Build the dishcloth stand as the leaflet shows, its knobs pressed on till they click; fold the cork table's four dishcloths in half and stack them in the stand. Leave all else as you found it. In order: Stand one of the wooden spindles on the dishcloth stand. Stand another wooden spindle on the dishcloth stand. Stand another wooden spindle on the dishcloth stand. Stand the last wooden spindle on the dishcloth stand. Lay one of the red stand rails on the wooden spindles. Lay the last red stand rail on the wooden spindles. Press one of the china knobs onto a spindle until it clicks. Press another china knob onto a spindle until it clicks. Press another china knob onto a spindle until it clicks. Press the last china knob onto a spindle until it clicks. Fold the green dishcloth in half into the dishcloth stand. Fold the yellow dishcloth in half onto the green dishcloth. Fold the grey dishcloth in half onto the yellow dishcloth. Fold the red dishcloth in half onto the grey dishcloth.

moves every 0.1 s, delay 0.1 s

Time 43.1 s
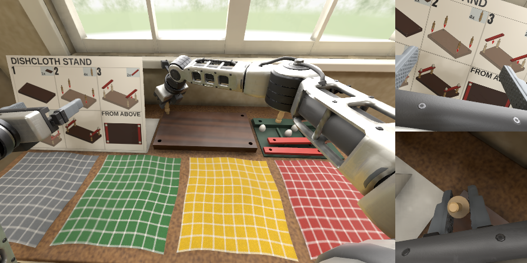C543 R464589384459582540570500572019e545538321 L414551325486521597599500514110e424601235 E482542

R500503500
hold
hold
hold
R500501500
R500503500
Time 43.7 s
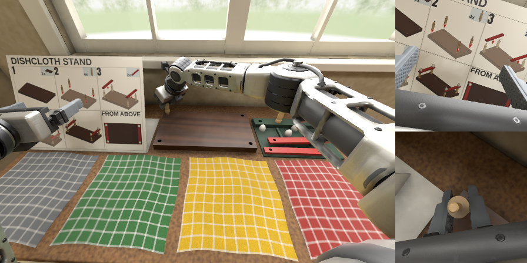C543 R464590384459582540570500572019e545538321 L414551325486521597599500514110e424601235 E482542

R500504500
R500504500
R500504500
R500504500
R500504500
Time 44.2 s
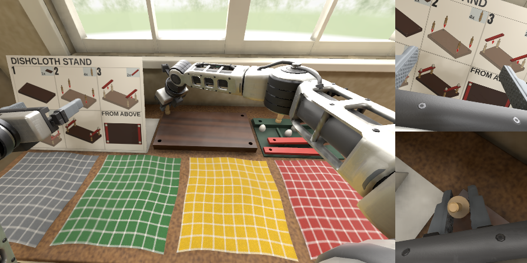C543 R464592384459582540570500572019e545539321 L414551325486521597599500514110e424601235 E482542

R500503500
R500502500
R500503500
hold
hold
R500504500
R500505500
R500506500
R500507500
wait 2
R500505500
R500503500
R500501500
R500499500
R500498500
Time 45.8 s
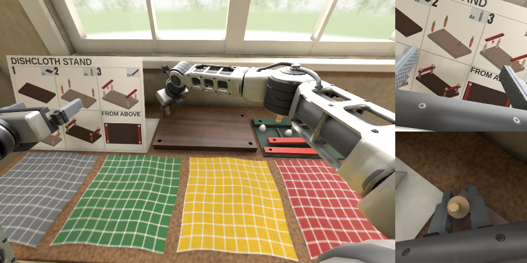C543 R464593384459582540570500572019e545540321 L414551325486521597599500514110e424601235 E482542

hold
R500498500
hold
hold
hold
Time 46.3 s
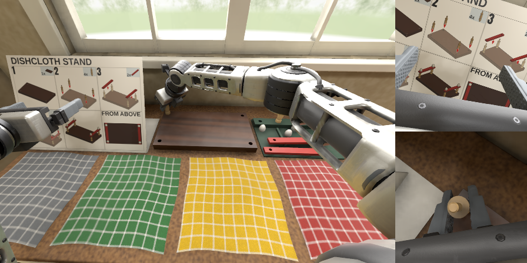C543 R464592384459582540570500572019e545539321 L414550325486521597599500514110e424601235 E482542

R500501500
R500503500
R500503500
R500503500
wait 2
R500501500500500500520
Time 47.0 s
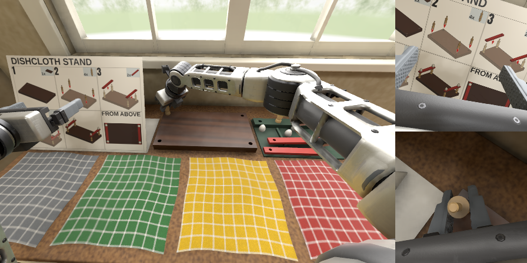C543 R464593384459582540570500572019e545540321 L414550325486521597599500514110e424601235 E482542

hold
hold
hold
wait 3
R502496498
R504493496
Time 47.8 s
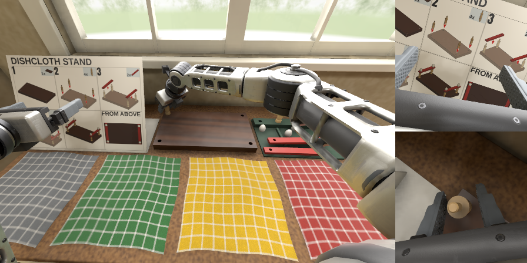C543 R464593384459582540570500572039e546540321 L414551325486521597599500514110e425601235 E482542

R506489495
R507485493
R509480491
R511479490e517485501
R510481491
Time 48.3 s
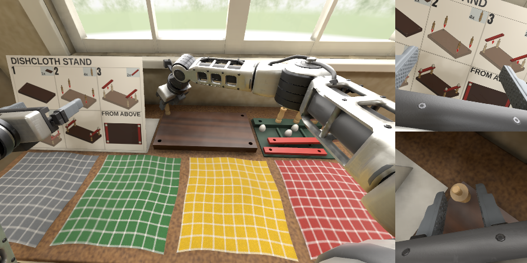C543 R468585380459581541570500571039e554534321 L414550325486521597599500514110e424601235 E482542

R508484492
R506488494
R504492496
R502496498
hold
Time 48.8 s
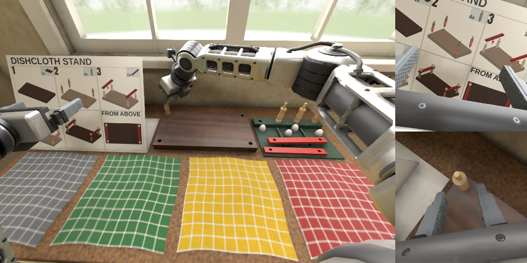C543 R472578377459582541570500572039e558531321 L414550325486521597599500514110e424601235 E482542

R500500500
hold
hold
R505500499500501500500
R511500498500503500500
R517500498500504500500
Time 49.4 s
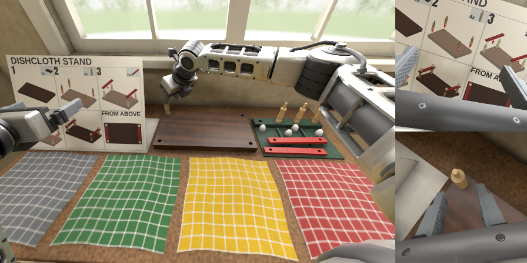C543 R474578377459582541571500571039e559531321 L414550325486521597599500514110e425601235 E482542

R522500497500505500500
R528500497500506500500
R534500496499508500500e527494493
R541500495499509500500e533496490
R545499493500510500500e537500487
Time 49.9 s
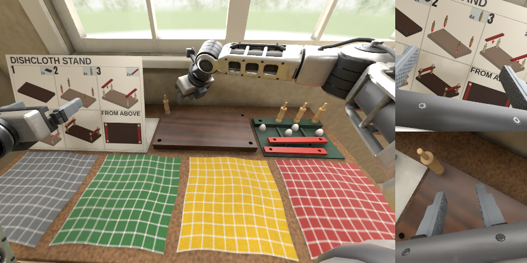C543 R491577374465582546580500560039e575529317 L414550325486521597599500514110e424601236 E482542

R547500493500511500500e536500485
R547501494500511499500e534498483
R547500494500511499500
R547499493499511500500
R548499493499510500500
